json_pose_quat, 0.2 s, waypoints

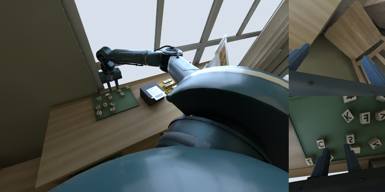R 536 -316 865, -1 0 -100, 37 93 0, 30. L 549 172 1050, 0 0 -100, 0 100 0, 110. Base. Head -50 45. Camera 82 -62 1292, 46 -54 -71, -76 -65 0
{"right": {"position": [0.536, -0.316, 0.865], "rotation": [0.007, -0.186, -0.982, 0.000], "gripper": 0.030}, "left": {"position": [0.549, 0.172, 1.050], "rotation": [0.000, 0.000, 1.000, 0.000], "gripper": 0.110}, "base": [0.000, 0.000, 0.000], "head": [-0.866, 0.785]}

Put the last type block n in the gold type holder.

{"right": {"position": [0.591, -0.246, 0.835], "rotation": [0.002, -0.022, -1.000, -0.001]}}
